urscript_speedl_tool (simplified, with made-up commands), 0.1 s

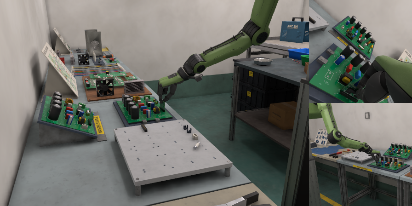R 30 397 1172, -26 96 12, -96 -24 -16, 0, tips 13 43 122, 17 53 125, 7 45 62, -10 43 55. Base. Camera 414, -1 33 94, 100 2 0

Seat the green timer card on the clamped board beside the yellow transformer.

speedl(in_tool([0.000, -0.010, -0.012, 0.11, -0.03, -0.02]), a=5)
rq_move(254)
set_thumb([0.000, 0.000, 0.000])
set_index([0.000, 0.000, 0.000])
set_middle([0.000, 0.000, 0.000])
set_ring([0.000, 0.000, 0.000])
set_base([0.000, 0.000, 0.00])
